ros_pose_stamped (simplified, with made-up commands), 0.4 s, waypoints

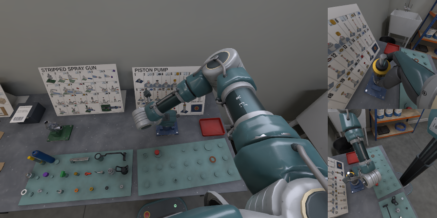R 509 -141 145, 48 -9 -87, -18 -98 0, 45, tips 14 17 124, 25 76 126, 8 78 126, -10 43 56, -22 41 51. Base. Head -15 55. Camera 124 -21 782, 55 -15 -82, -26 -97 0
pose: {position: {x: 0.5090, y: -0.1408, z: 0.1455}, orientation: {x: 0.963, y: -0.089, z: 0.253, w: 0.022}}
gripper: {position: 0.0453}
thumb: {thumb_x: 0.0141, thumb_y: 0.0168, thumb_z: 0.1244}
index: {index_x: 0.0254, index_y: 0.0763, index_z: 0.1256}
middle: {middle_x: 0.0079, middle_y: 0.0779, middle_z: 0.1256}
ring: {ring_x: -0.0104, ring_y: 0.0429, ring_z: 0.0563}
little: {little_x: -0.0221, little_y: 0.0415, little_z: 0.0512}
base: {forward: 0.0000, left: 0.0000, turn_left: 0.000}
head: {pan: -0.261, tilt: 0.959}

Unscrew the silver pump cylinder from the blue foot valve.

pose: {position: {x: 0.5097, y: -0.1412, z: 0.1454}, orientation: {x: 0.963, y: -0.090, z: 0.254, w: 0.025}}
gripper: {position: 0.0519}
thumb: {thumb_x: 0.0151, thumb_y: 0.0128, thumb_z: 0.1244}
index: {index_x: 0.0241, index_y: 0.0799, index_z: 0.1256}
middle: {middle_x: 0.0067, middle_y: 0.0805, middle_z: 0.1256}
ring: {ring_x: -0.0093, ring_y: 0.0392, ring_z: 0.0632}
little: {little_x: -0.0213, little_y: 0.0391, little_z: 0.0581}
base: {forward: 0.0001, left: 0.0001, turn_left: 0.001}
head: {pan: -0.260, tilt: 0.959}
